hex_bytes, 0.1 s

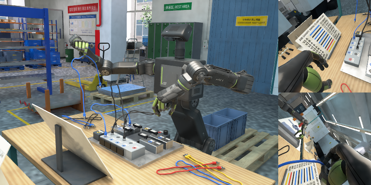R -309 136 1449, 13 74 -66, 48 -63 -61, 0, tips 18 36 107, 19 52 109, 7 45 63, -10 43 56, -22 42 51. L 116 320 1023, -2 97 23, 100 0 7, 33, tips 15 -23 124, 24 -71 125, 6 -71 125, -10 -40 66, -21 -39 60. Base. Camera 612, 1 23 97, 100 -3 0

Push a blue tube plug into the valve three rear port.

800800800800800800FFF800800800800800800800800800800800800800800800800800800800800800A86800800800800800800800800800800800800800800800800800800
